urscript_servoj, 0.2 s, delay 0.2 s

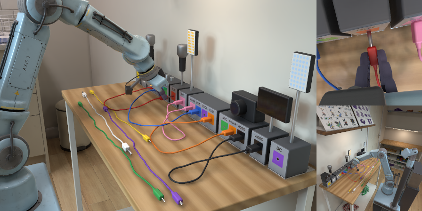R joints -17 17 -8 107 -14 30 8, 594 79 849, 50 -1 -87, -1 -100 0, 13. Torso joints 281. Base. Camera 90 -912 1211, 42 84 -34, 90 -44 -1
servoj([-0.2988, 0.3047, -0.1468, 1.8737, -0.2379, 0.5277, 0.1310])
rq_move(211)
set_torso([0.281])
set_base([0.000, 0.000, 0.0000])

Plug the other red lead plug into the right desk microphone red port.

servoj([-0.2643, 0.3774, -0.1280, 1.7660, -0.2232, 0.5675, 0.0868])
rq_move(255)
set_base([0.000, 0.000, -0.0006])
